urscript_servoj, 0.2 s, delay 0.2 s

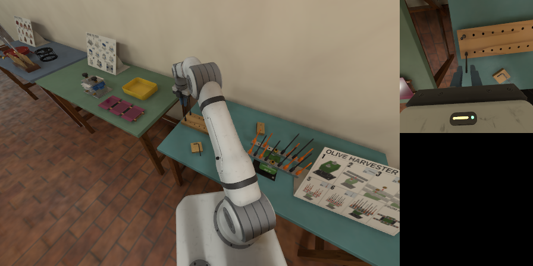R joints -13 55 63 0 62 50, 736 158 189, 0 0 -100, -60 -80 0, 18. Torso joints 543. Base. Camera -1 141 807, 61 -7 -79, -12 -99 0
servoj([-0.2310, 0.9572, 1.1013, -0.0063, 1.0803, 0.8734])
rq_move(212)
set_torso([0.543])
set_base([0.000, 0.000, 0.0000])

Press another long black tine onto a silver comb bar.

servoj([-0.2301, 0.9618, 1.1060, -0.0063, 1.0702, 0.8640])
rq_move(254)
